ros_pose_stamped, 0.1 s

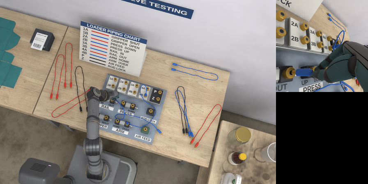R 492 36 103, -14 -14 -98, 71 -71 0, 0, tips 14 34 105, 14 43 106, 5 38 52. Base. Camera 31 -221 1957, 28 7 -96, 29 -96 2
pose: {position: {x: 0.4923, y: 0.0363, z: 0.1030}, orientation: {x: 0.919, y: 0.381, z: -0.091, w: 0.038}}
gripper: {position: 0.0000}
thumb: {thumb_x: 0.0136, thumb_y: 0.0336, thumb_z: 0.1052}
index: {index_x: 0.0139, index_y: 0.0434, index_z: 0.1056}
middle: {middle_x: 0.0055, middle_y: 0.0378, middle_z: 0.0524}
base: {forward: 0.0000, left: 0.0000, turn_left: 0.000}

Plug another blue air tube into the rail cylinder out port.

pose: {position: {x: 0.4924, y: 0.0365, z: 0.0983}, orientation: {x: 0.919, y: 0.382, z: -0.091, w: 0.038}}
thumb: {thumb_x: 0.0136, thumb_y: 0.0461, thumb_z: 0.1010}
index: {index_x: 0.0160, index_y: 0.0314, index_z: 0.1011}
middle: {middle_x: 0.0055, middle_y: 0.0379, middle_z: 0.0523}
base: {forward: -0.0001, left: 0.0000, turn_left: 0.000}
